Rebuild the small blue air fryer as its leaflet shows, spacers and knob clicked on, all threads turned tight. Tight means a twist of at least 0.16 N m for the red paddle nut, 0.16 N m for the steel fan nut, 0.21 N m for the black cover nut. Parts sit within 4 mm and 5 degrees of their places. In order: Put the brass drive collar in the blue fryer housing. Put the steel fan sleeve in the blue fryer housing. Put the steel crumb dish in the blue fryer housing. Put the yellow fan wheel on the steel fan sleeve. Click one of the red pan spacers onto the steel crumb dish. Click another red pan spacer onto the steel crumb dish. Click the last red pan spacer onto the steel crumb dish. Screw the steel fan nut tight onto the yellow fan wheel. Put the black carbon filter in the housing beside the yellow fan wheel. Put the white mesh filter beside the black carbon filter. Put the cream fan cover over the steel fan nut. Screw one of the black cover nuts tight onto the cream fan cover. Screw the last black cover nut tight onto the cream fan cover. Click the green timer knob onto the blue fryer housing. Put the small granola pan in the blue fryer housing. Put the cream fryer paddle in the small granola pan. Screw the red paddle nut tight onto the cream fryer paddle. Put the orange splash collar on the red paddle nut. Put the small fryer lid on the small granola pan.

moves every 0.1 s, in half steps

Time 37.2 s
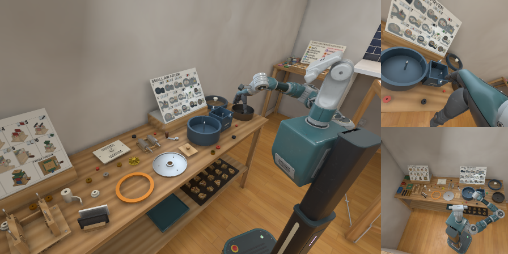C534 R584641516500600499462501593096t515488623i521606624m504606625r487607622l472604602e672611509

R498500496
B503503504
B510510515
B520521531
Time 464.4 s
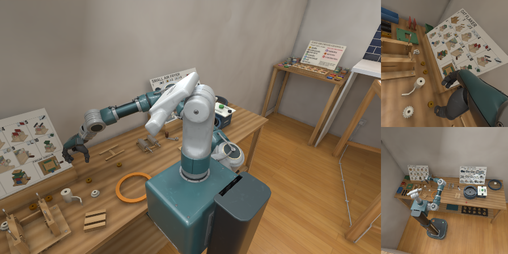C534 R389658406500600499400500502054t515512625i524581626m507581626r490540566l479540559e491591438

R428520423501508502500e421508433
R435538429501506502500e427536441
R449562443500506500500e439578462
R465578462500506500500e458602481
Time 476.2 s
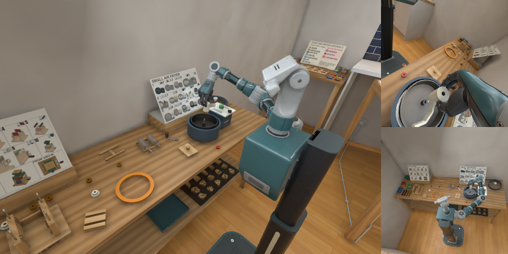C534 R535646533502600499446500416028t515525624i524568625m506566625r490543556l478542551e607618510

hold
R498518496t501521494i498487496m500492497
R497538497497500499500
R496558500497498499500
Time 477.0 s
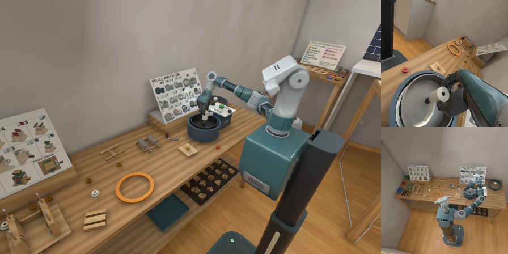C534 R534664534503600497446499416028t515525624i524568625m507566625r490543556l478542551e606626509

R500530496
hold
R499502498
hold
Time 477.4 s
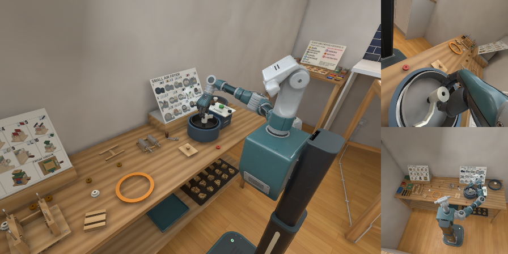C534 R534668534503600497446499416028t515525624i524568625m507566625r490543556l478542551e606628509

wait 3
R500498496
hold
R500498496
hold
Rt503521494
hold
R500500496
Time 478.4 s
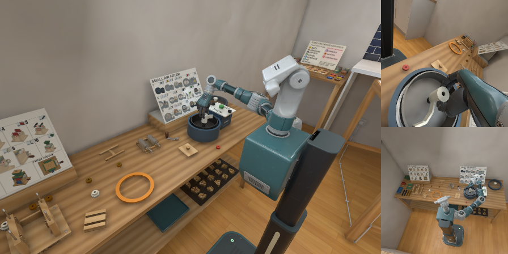C534 R534668534503600497446499416028t515524624i524568625m507566625r490543556l478542551e606628509

R500504496501502502500
R500506496
R501508497
R501508497
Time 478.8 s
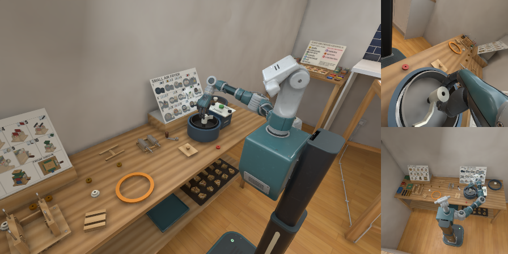C534 R534669533502600497446499416028t515524624i524568625m507566625r490543556l478542551e607629509

R498508496
R500508496e498498501
R500508496
R501506497
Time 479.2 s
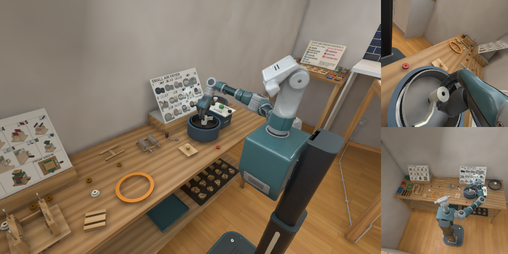C534 R534672533502600497446499416028t515524624i524568625m507566625r490543556l478542551e607629509

hold
hold
hold
R501500497
R501504497
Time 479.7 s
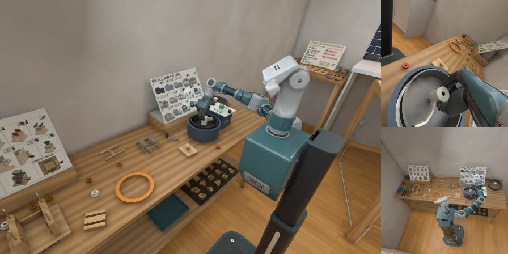C534 R534672533502600497446499416028t515524624i524568625m507566625r490543556l478542551e607629509

R501508497
R499508498
R499508498
R501508497
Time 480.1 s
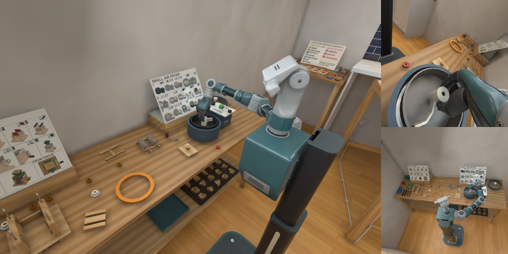C534 R534674534502600497446499416028t515524624i524568625m507566625r490543556l478542551e607630509

R501508497
R501508497
R499508498
R500508496
